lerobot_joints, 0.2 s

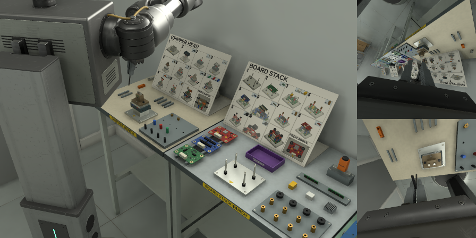R joints 96 14 -113 101 -54 -2 31, 513 -45 1077, 8 23 -97, -56 -79 -23, 4. L joints 66 55 -73 117 -55 11 59, 450 175 1123, -1 -71 -71, 100 0 -1, 22. Torso joints 927. Base. Camera -860 -622 1774, 81 21 -54, 24 -97 -1
{"right_j1.pos": 96.2, "right_j2.pos": 14.1, "right_j3.pos": -112.9, "right_j4.pos": 101.0, "right_j5.pos": -54.4, "right_j6.pos": -1.9, "right_j7.pos": 31.0, "right_grip.pos": 4, "left_j1.pos": 66.3, "left_j2.pos": 54.9, "left_j3.pos": -73.1, "left_j4.pos": 116.6, "left_j5.pos": -55.1, "left_j6.pos": 10.7, "left_j7.pos": 59.4, "left_grip.pos": 20, "t1.pos": 926.5, "forward.pos": 0.0, "left.pos": 0.0, "turn_left.pos": 0.0}

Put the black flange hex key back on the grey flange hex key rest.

{"right_j1.pos": 92.4, "right_j2.pos": 23.8, "right_j3.pos": -111.0, "right_j4.pos": 105.9, "right_j5.pos": -39.8, "right_j6.pos": -2.9, "right_j7.pos": 7.4, "right_grip.pos": 0, "left_j1.pos": 68.6, "left_j2.pos": 48.0, "left_j3.pos": -74.7, "left_j4.pos": 114.1, "left_j5.pos": -54.8, "left_j6.pos": 7.7, "left_j7.pos": 63.0, "left_grip.pos": 20, "t1.pos": 928.4, "forward.pos": 0.0, "left.pos": 0.0, "turn_left.pos": 0.0}
